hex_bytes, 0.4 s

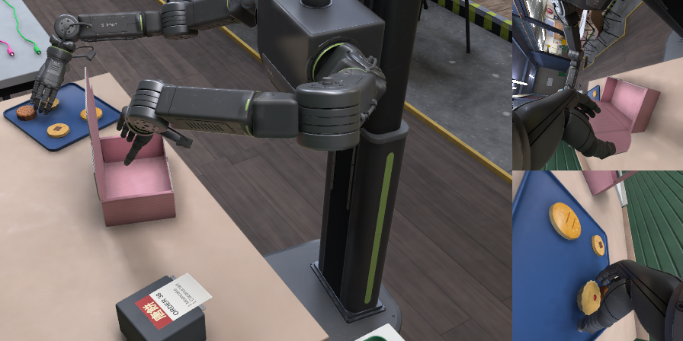R -551 963 1504, -43 90 -2, 4 0 -100, 67, tips 13 0 105, 18 79 105, 3 80 105, -10 80 102, -24 81 90. L -231 750 1009, -47 88 2, -4 0 -100, 53, tips 13 -7 105, 18 -72 106, 3 -72 105, -10 -73 102, -24 -74 92. Base. Camera 986, 0 62 78, 100 0 0

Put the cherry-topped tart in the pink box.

80980281980080080029E800800800800800800800800800800800800800800800800800800800800800582800800800800800800800800800800800800800800800800800800
